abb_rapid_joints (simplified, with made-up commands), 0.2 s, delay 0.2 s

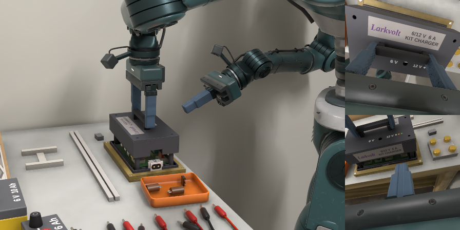R joints 7 30 -60 118 -9 -37 33, 362 27 99, 63 62 -46, 70 -71 1, 0. L joints 72 42 -95 105 -108 77 -70, 420 163 107, 0 -1 -100, 70 -72 1, 84. Torso joints 509. Base. Camera -40 1138 451, 35 -89 -30, -93 -38 3
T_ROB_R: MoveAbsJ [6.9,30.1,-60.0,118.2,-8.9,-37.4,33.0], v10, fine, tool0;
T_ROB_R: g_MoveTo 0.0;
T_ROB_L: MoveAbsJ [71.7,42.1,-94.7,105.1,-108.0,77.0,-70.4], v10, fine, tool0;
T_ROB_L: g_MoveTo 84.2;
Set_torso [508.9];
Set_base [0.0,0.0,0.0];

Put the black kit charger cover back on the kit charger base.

T_ROB_R: g_MoveTo 0.1;
T_ROB_L: MoveAbsJ [70.4,41.5,-95.3,103.8,-109.2,75.6,-70.6], v30, fine, tool0;
T_ROB_L: g_MoveTo 73.7;
